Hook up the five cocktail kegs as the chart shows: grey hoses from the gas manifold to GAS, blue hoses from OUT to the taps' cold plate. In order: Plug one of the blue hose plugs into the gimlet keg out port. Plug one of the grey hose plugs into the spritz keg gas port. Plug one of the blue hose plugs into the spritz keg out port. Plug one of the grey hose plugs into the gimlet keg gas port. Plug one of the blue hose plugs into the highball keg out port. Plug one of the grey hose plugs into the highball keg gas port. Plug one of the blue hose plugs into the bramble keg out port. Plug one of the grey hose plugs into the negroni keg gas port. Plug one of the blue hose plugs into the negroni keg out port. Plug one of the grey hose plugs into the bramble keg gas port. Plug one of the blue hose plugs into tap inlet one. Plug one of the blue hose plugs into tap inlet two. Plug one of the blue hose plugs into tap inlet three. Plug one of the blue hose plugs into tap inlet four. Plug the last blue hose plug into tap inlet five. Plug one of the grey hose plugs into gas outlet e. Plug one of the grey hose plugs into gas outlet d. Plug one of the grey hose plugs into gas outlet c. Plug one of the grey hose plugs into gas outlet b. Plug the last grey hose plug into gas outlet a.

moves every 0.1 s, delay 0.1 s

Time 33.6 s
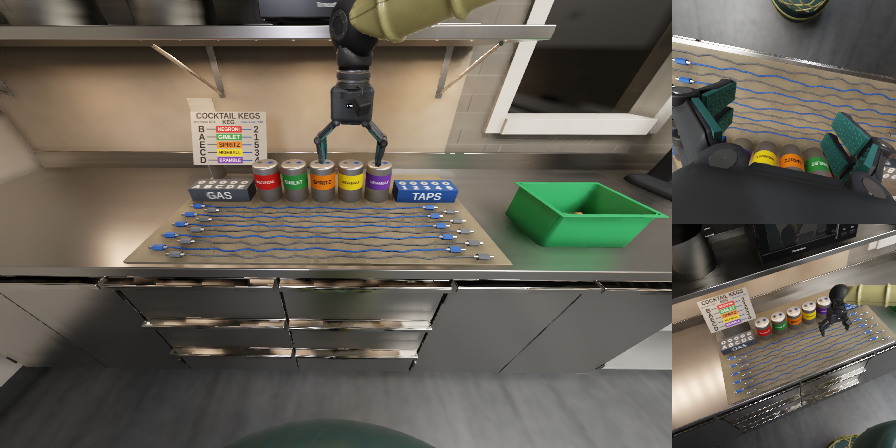C537 R509549374500600500401500511112e591471288

hold
R500498500
R500492500e500492500
R499484500e500484500
R499478499e500479500
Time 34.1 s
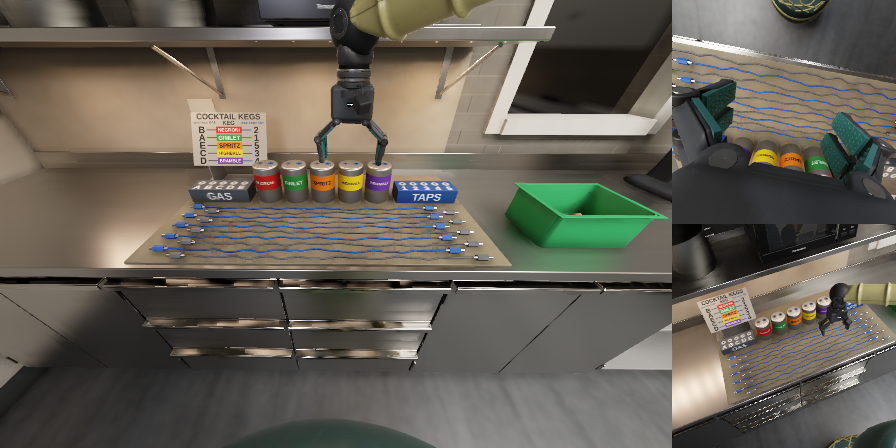C537 R509548375500600500401500511112e591471288

R499474499e499478499
R500474500e499478499
R500478500e500479500
R500481500e500480500
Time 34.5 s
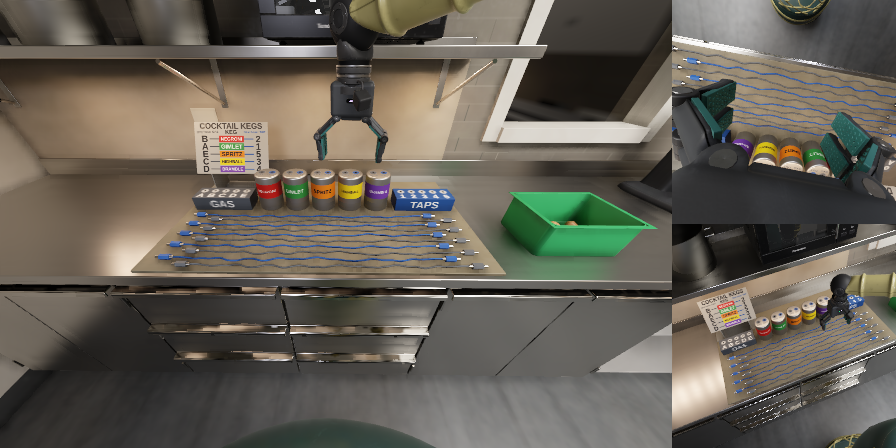C537 R509547374500600500401500511112e591471288

R500481500e500480500
R499480500e500480500
R499479500e500479500
R500479500e500479500
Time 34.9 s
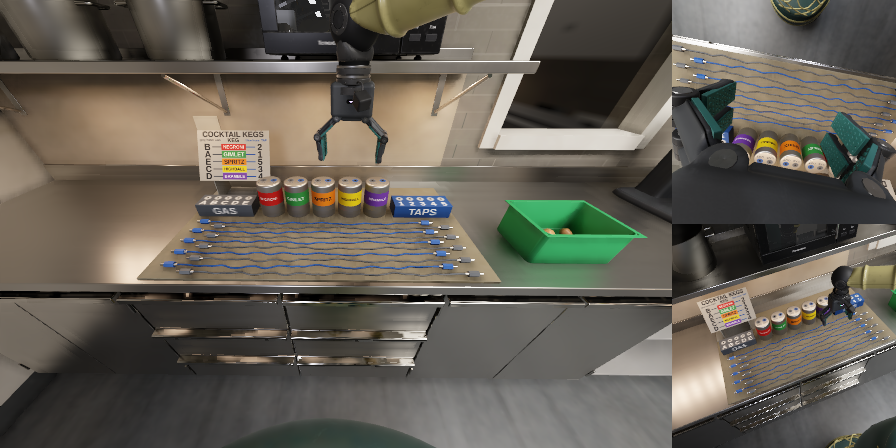C537 R509547374500600500401500511112e591471288

R500482500e500480501
R500488500e501483502
hold
hold
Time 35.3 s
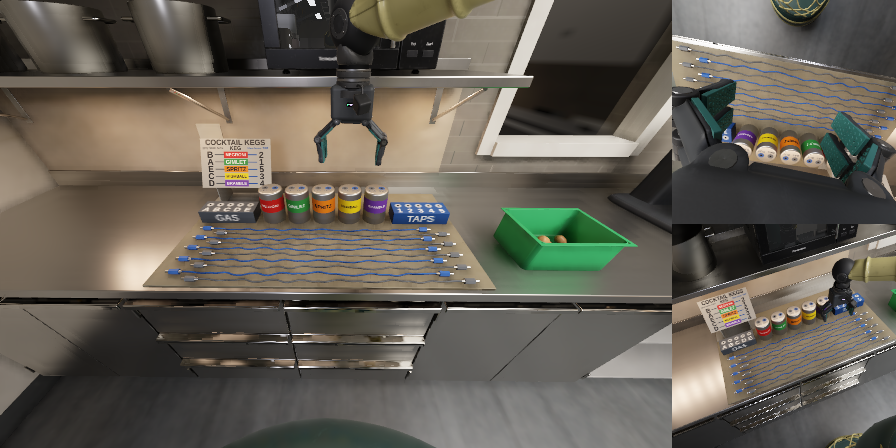C537 R509549375500600501401500511112e591471289

hold
hold
hold
B500500501
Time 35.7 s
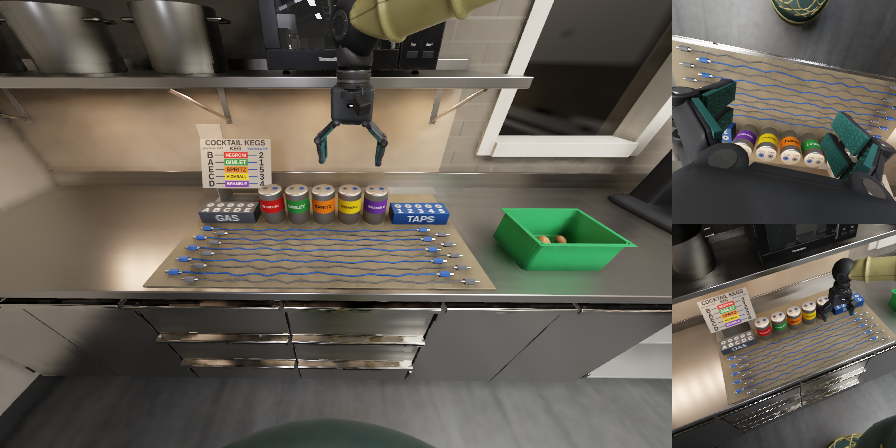C537 R509548375500600500401500511112e591471289

B500500505
B500500511
B500500518
B500500526
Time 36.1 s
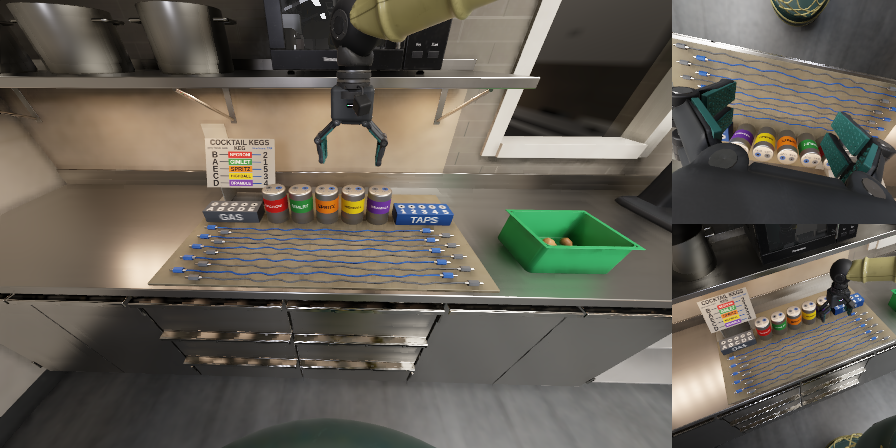C537 R509548375500600501401500511112e591471289

R498500500 B500500533
B500500539
R498500500 B500500545
B500500552
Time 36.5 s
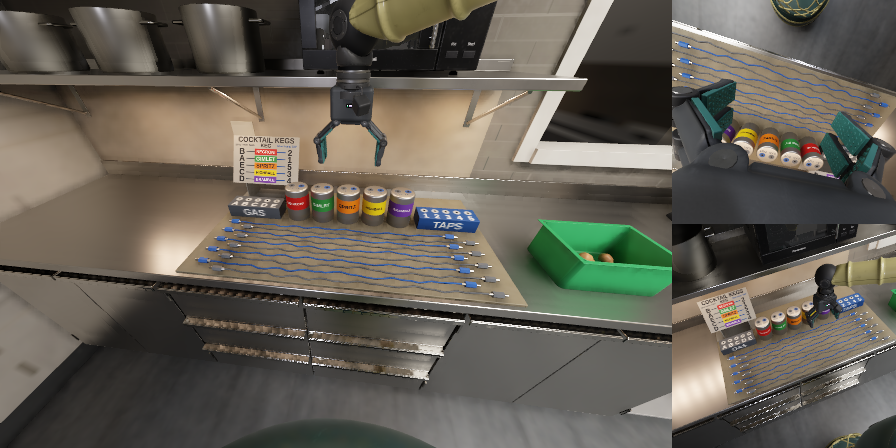C537 R509549375500600500401500511112e591471289

B500500557
B500500562
B500500567
B500500572
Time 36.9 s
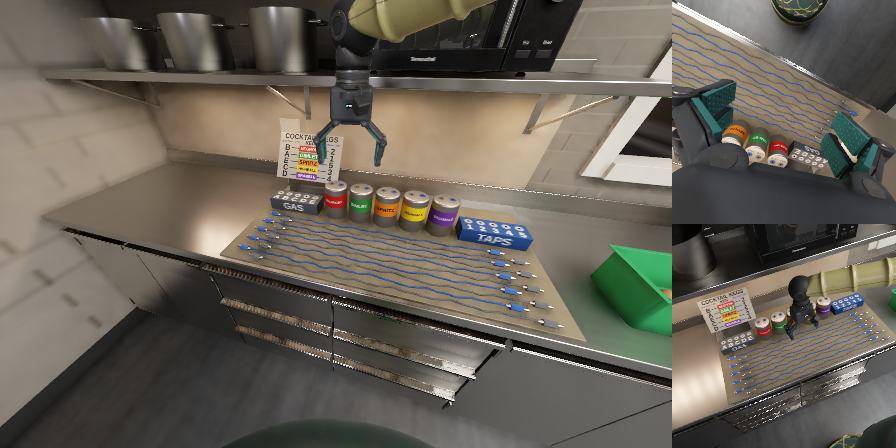C537 R509549375500600500401500511112e591471289

R498500500 B500500575
B500500578
B500500581
B500500583
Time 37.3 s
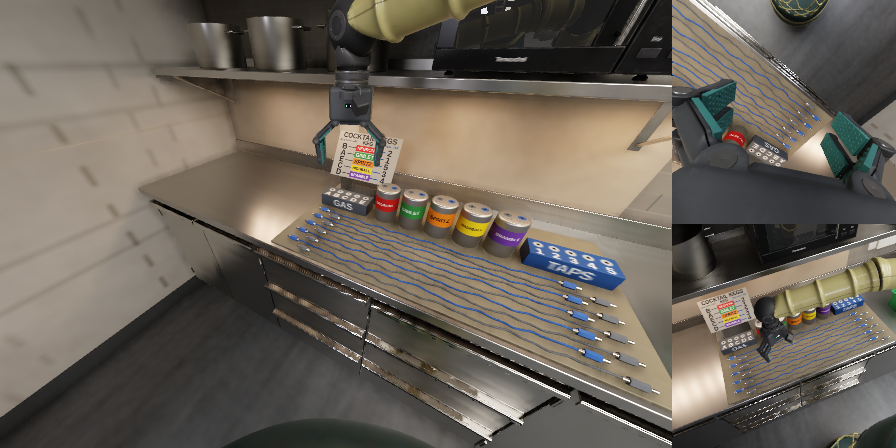C537 R508549375500600500401500511112e590471289

B500500584
B500500586
B500500586
B500500584
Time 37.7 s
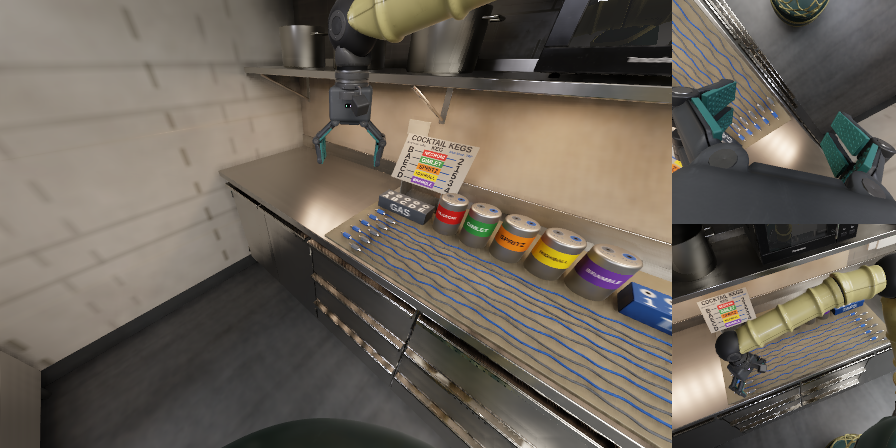C537 R508549375500600500401500511112e590471289

B500500584
R500499499 B500500582
B500500580
B500500577
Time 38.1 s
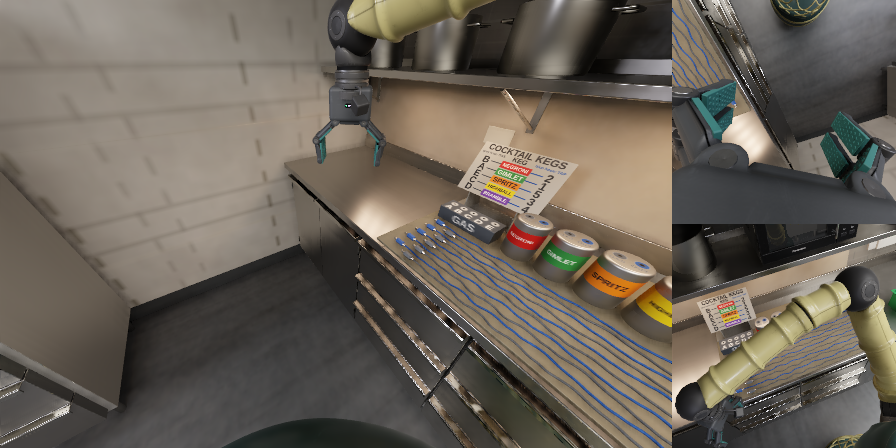C537 R508548374500600500401500511112e590471288

B500500574
B500500569
B500500565
B500500560
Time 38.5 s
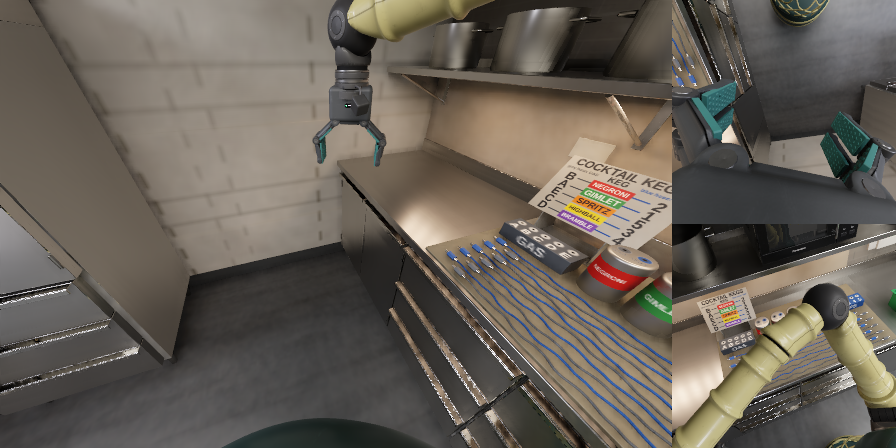C537 R508548374500600500401500511112e590471289

B500500555
B500500549
R501500500 B500500542
B500500536
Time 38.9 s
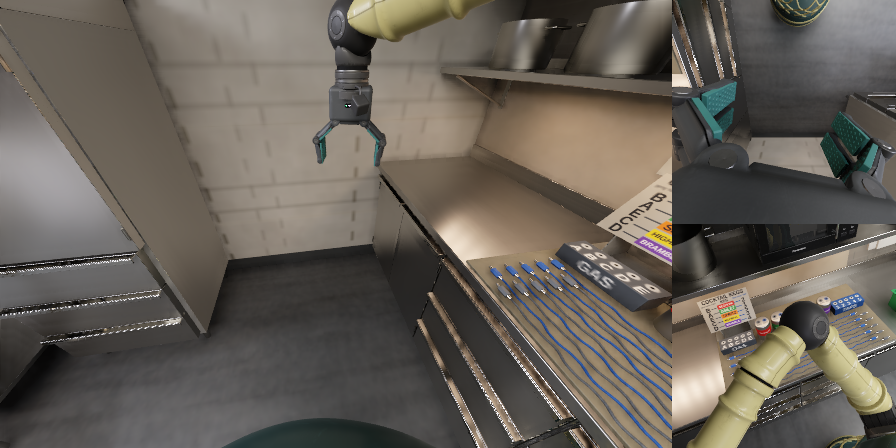C537 R508549375500600500401500511112e591471288

B500500530
B500500523
B500500515
R502499499 B500500508
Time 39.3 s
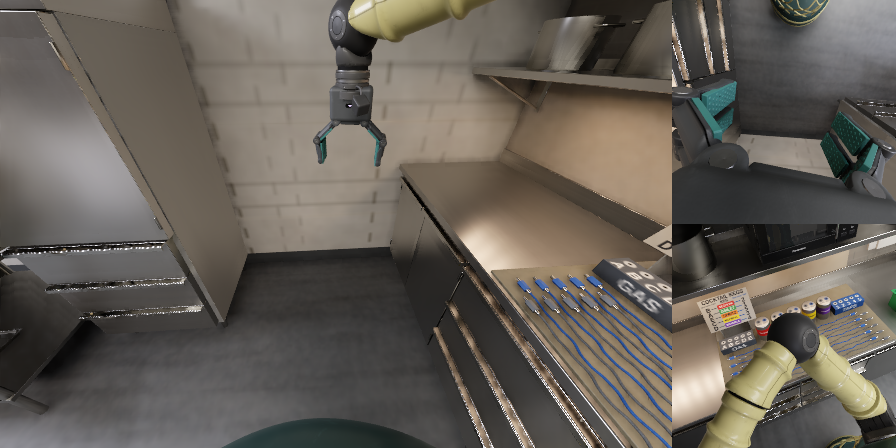C537 R509549375500600500401500511112e591471288

R502499499 B503500503
B513500500
B525500499
B537500500
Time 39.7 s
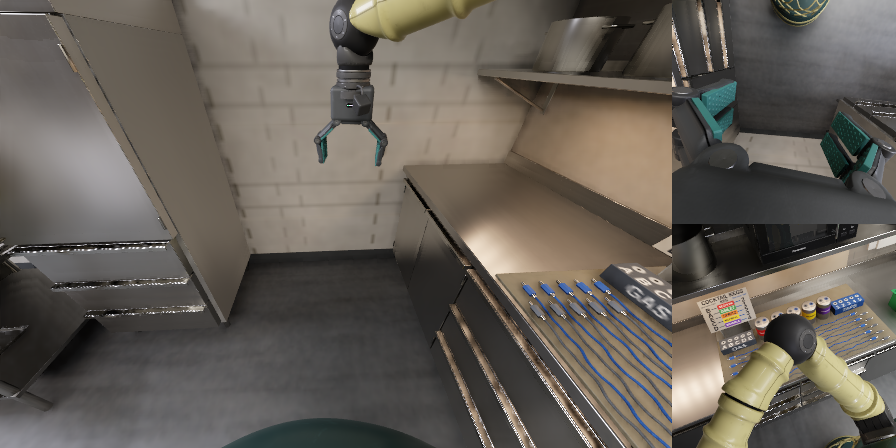C537 R509548375500600501401500511112e591471289

B548500500
B555500500
B559500500
B559500500
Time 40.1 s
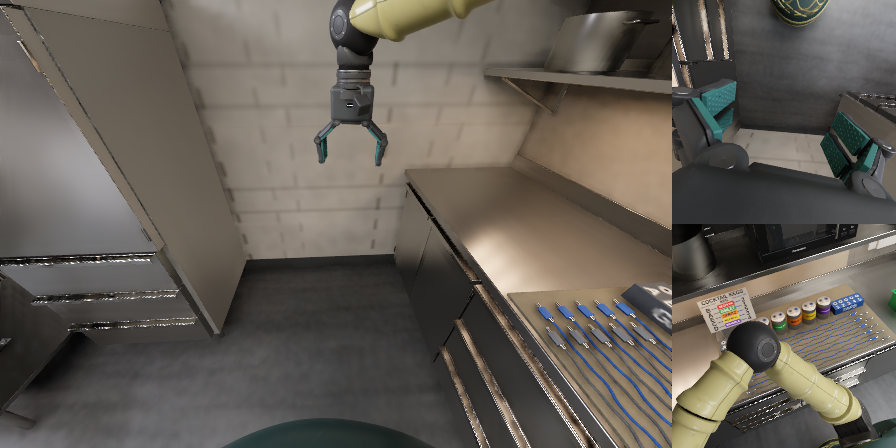C537 R509548374500600501401500511112e591471288

B555500500
B549500501
B539500501
B527500500
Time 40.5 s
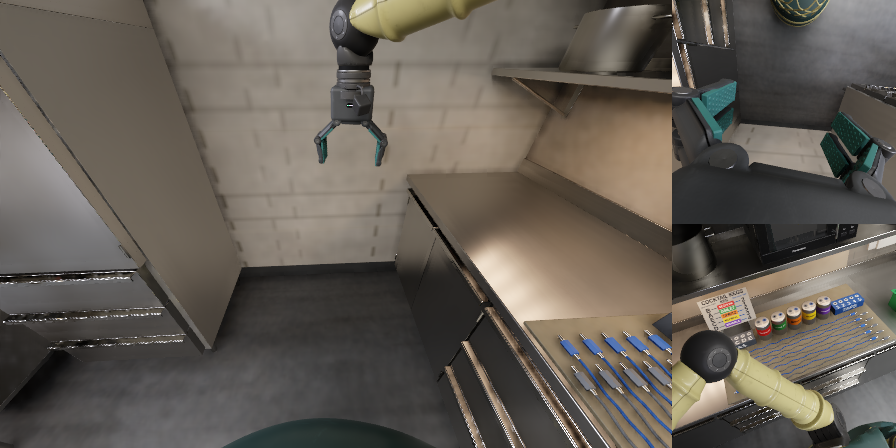C537 R509549374500600500401500511112e591471288

B513500500
B504500497
B500500491
B499500482
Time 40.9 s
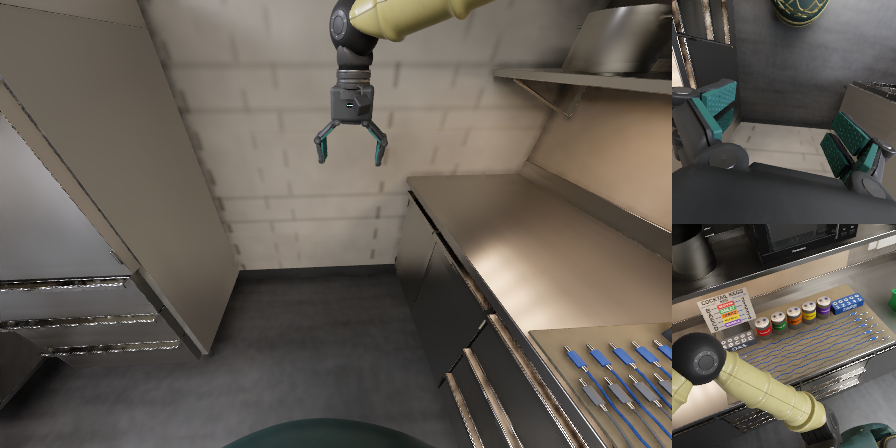C537 R509548374500600501401500511112e591471289

B499500474
B500500467
R501500499 B500500459
B499500452
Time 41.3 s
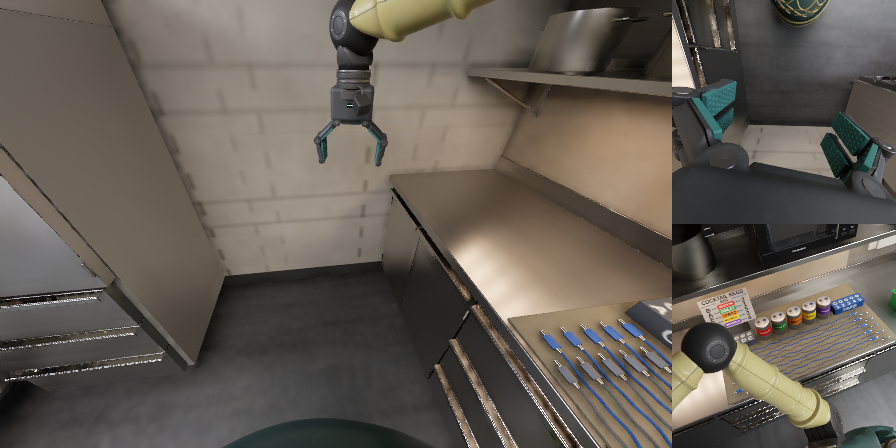C537 R509549374500600500401500511112e591471288

R501500499 B499500446
R501499499 B500500440
B500500434
B500500429
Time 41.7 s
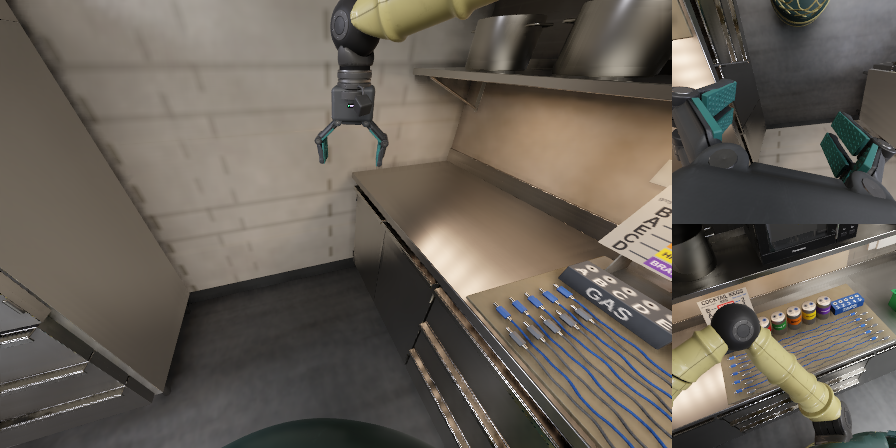C537 R509549374500600500401500511112e591471288

B500500425
B500500422
B500500419
R500500499 B500500417
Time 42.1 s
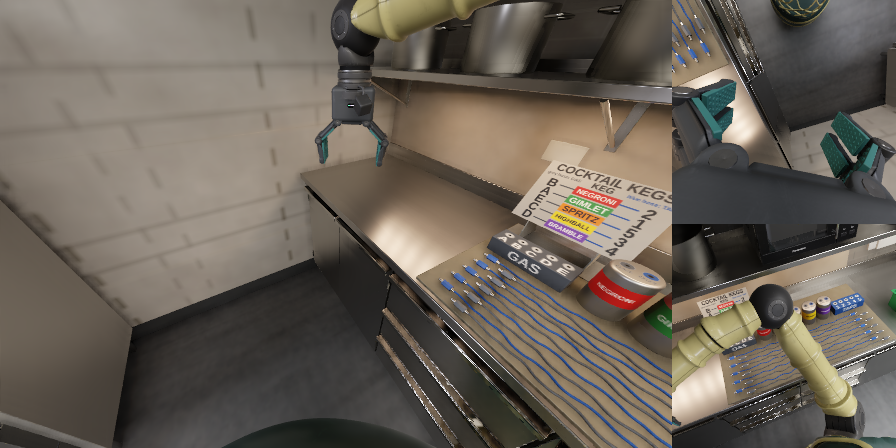C537 R509548374500600500401500511112e591471288

B500500416
B500500415
B500500416
B500500418
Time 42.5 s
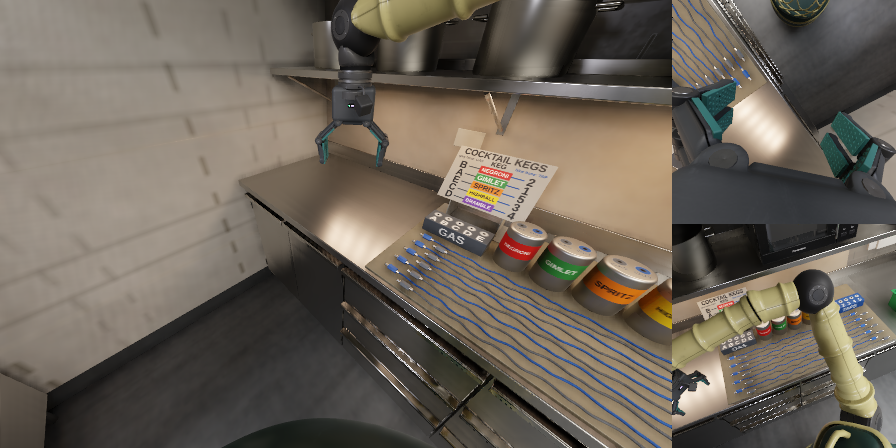C537 R510549374500600500401500511112e591471288

B500500420
B500500422
B500500425
B500500430
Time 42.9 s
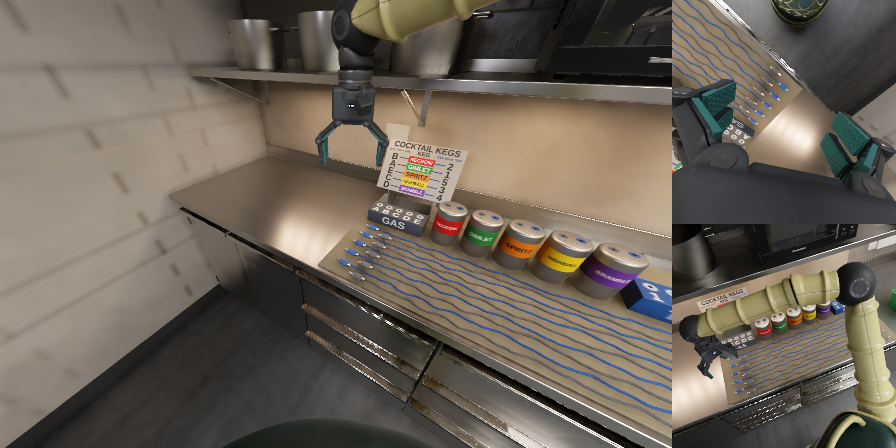C537 R510549374500600500401499511112e591471288

B500500435
B500500441
B500500447
B500500453
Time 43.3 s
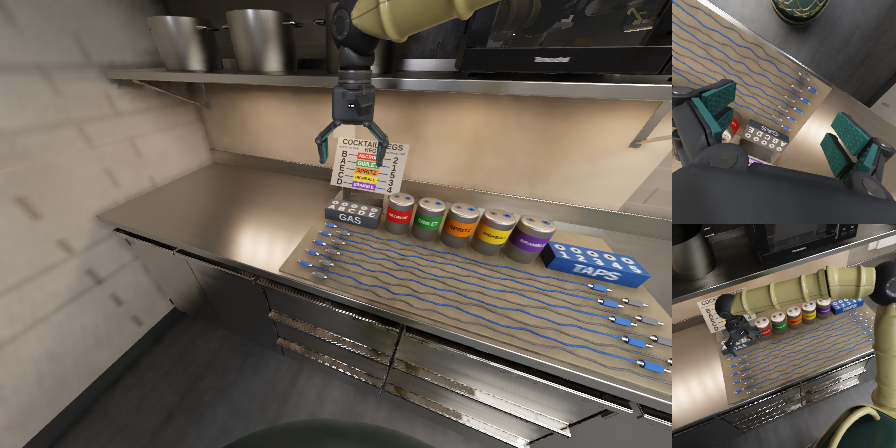C537 R510549374500600500401499511112e591471288

R498500500 B500500460
B500500468
B500500476
B500500484
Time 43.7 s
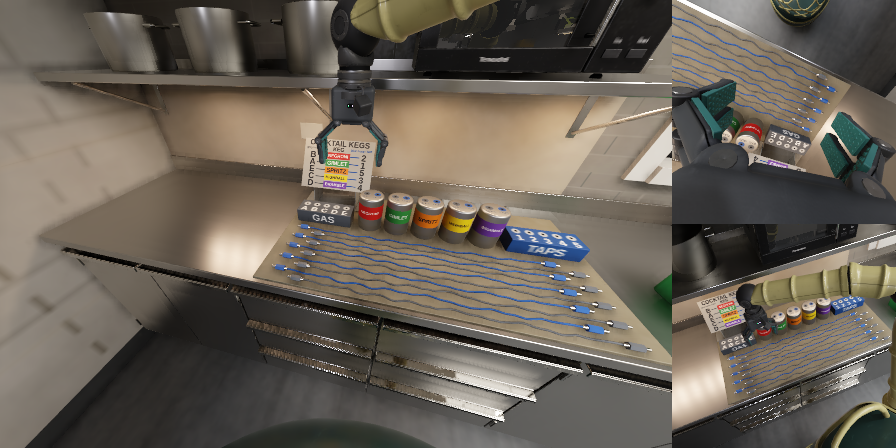C537 R509549374500600500401499511112e591471288

R498500501 B500500491
hold
hold
hold
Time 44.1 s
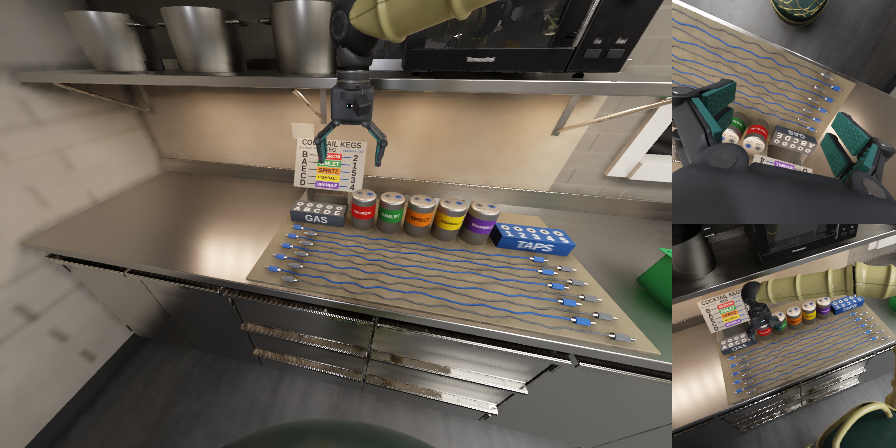C537 R509549375500600500401500511112e591471288

hold
hold
R499500500
R497501499500500501500
R494502498499501503500
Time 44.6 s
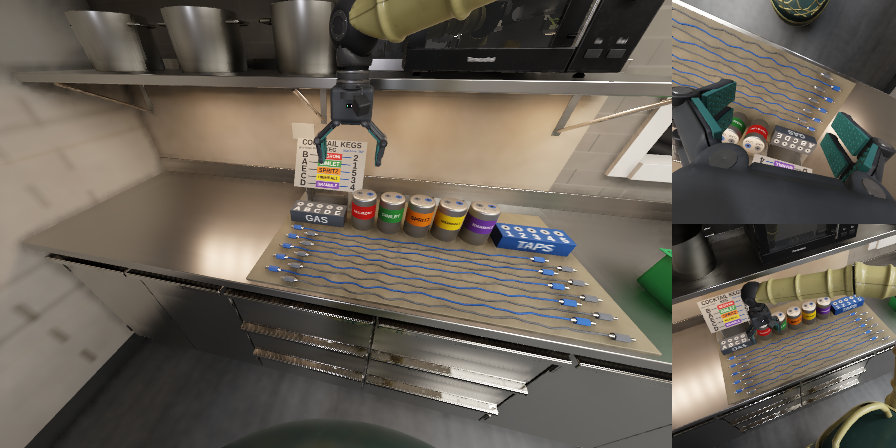C537 R508549374499600500401499511112e591471288

R491504496498502505500
R488506495497503507500e501501502
R484507494497504508500
R480507493497505510500
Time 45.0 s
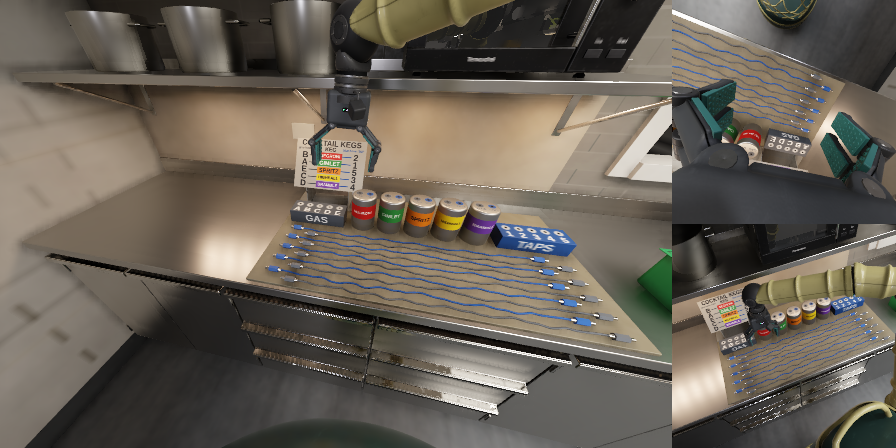C537 R503551372490599497402491516112e591472289

R477507492495506512500e505504504
R476506491494508514500e504504503
R473506491493509515500e506505504
R470505490493511516500e507506505
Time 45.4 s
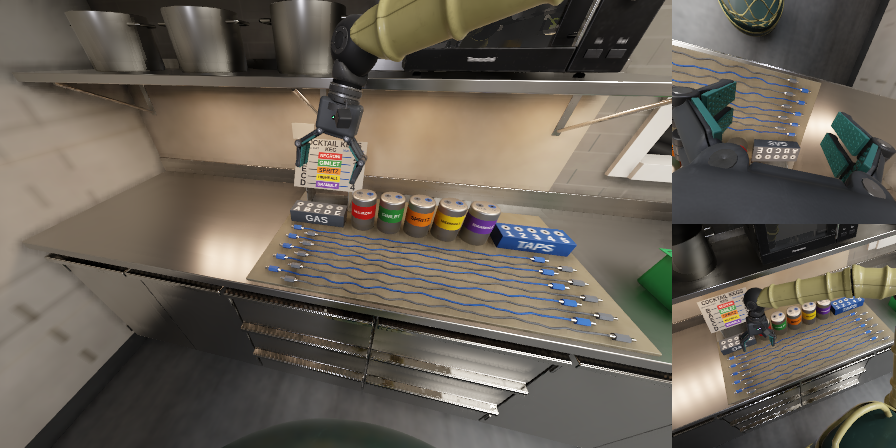C537 R493554369471595491407474528112e593473291

R468503491492512517500e508506506
R468501492490514518500e509507507
R468499494488516519500e509508507
R469497496488518519500e510508507
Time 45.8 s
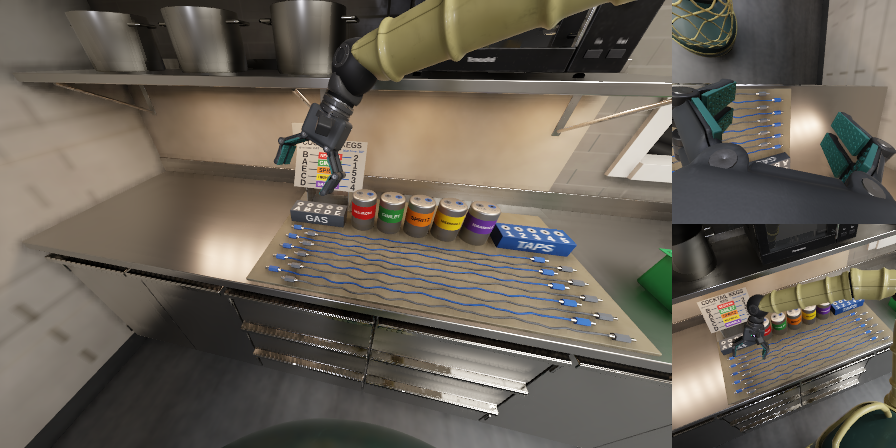C537 R479555365446583487424459550112e595476294

R470495498487519519500e511509508
R472495501485521519500e511510508
R476495506483523518500e511510508
R480495510482524517500e511511508
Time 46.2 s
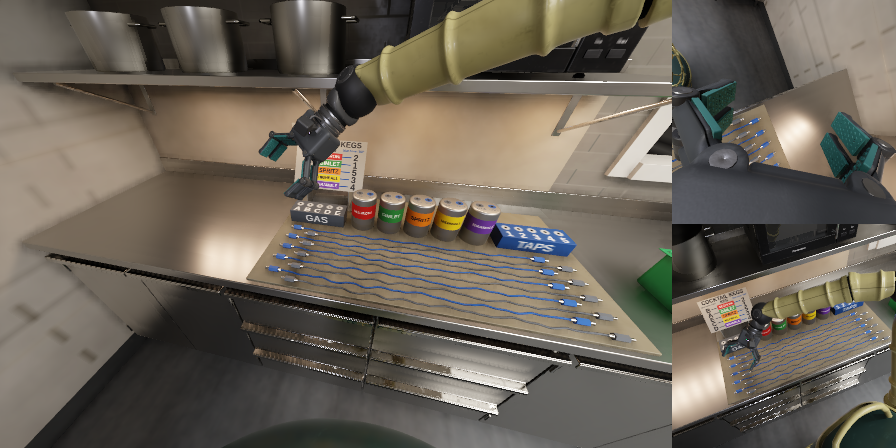C537 R467553366423564491456457579112e598479297

R484496513481525516500e512511509
R489499515479527515500e512511508
R494502518478528513500e512510507
R499506520478528512500e512511507
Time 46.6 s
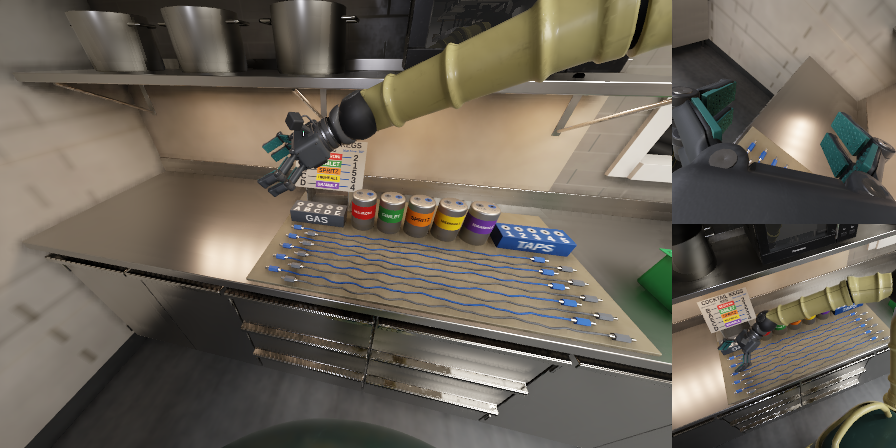C537 R462553372411546507498480598112e602483300

R505509521477528511500e512510506
R510512522477528509500e512509504
R515515521476528507500e511508503
R519518518476528506500e511507501
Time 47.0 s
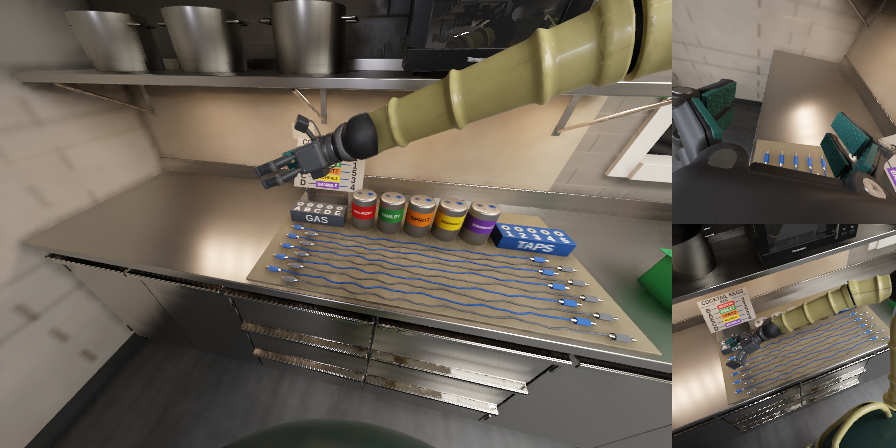C537 R465558381413540529538516591112e606486302

R522521515476528505500e511506500
R524523512476527504500
R525525508476525503500
R527527504476524502500e506501497
